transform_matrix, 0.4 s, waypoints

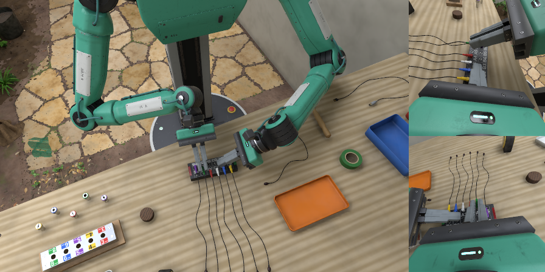R 497 -100 59, 82 -6 -57, -7 -100 0, 6. L 490 -38 35, -5 -84 -55, -100 8 -2, 0. Camera 890 -166 865, -52 11 -85, 28 96 -5
right matrix: 0.573 -0.069 0.817 0.497 -0.038 -0.998 -0.057 -0.100 0.819 0.002 -0.574 0.059; gripper: 0.006
left matrix: -0.056 -0.997 -0.053 0.490 -0.544 0.075 -0.836 -0.038 0.837 -0.017 -0.546 0.035; gripper: 0.000

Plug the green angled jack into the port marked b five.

right matrix: 0.573 -0.069 0.816 0.480 -0.038 -0.998 -0.057 -0.099 0.818 0.002 -0.575 0.056; gripper: 0.000
left matrix: -0.048 -0.997 -0.060 0.488 -0.572 0.077 -0.817 -0.037 0.819 -0.005 -0.574 0.019
